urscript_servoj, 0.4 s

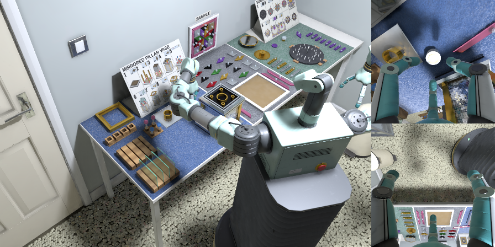R joints 120 88 -94 122 -132 144 69, 304 -451 254, 0 0 -100, 0 100 0, 142, tips 0 -82 147, 71 41 147, -71 41 147. L joints 78 35 -78 63 -136 109 -65, 617 301 61, 0 0 -100, 55 -84 0, 62, tips 0 39 147, 34 -20 147, -34 -20 147. Torso joints 314. Base. Camera -705 610 1329, 67 -15 -73, -21 -98 1
servoj([2.0887, 1.5408, -1.6375, 2.1337, -2.3068, 2.5201, 1.2125]) # right
rq_move(0) # right
set_thumb([0.000, -0.082, 0.147]) # right
set_index([0.071, 0.041, 0.147]) # right
set_middle([-0.071, 0.041, 0.147]) # right
servoj([1.3624, 0.6070, -1.3667, 1.0925, -2.3720, 1.8982, -1.1313]) # left
rq_move(143) # left
set_thumb([0.000, 0.039, 0.147]) # left
set_index([0.034, -0.020, 0.147]) # left
set_middle([-0.034, -0.020, 0.147]) # left
set_torso([0.314])
set_base([0.000, 0.000, 0.0000])

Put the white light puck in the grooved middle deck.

servoj([2.0903, 1.5398, -1.6369, 2.1325, -2.3087, 2.5243, 1.2095]) # right
servoj([1.3232, 0.5986, -1.3292, 1.0808, -2.4052, 1.8891, -1.1334]) # left
set_index([0.033, -0.020, 0.147]) # left
set_middle([-0.033, -0.020, 0.147]) # left
set_torso([0.313])
set_base([0.000, 0.000, -0.0002])
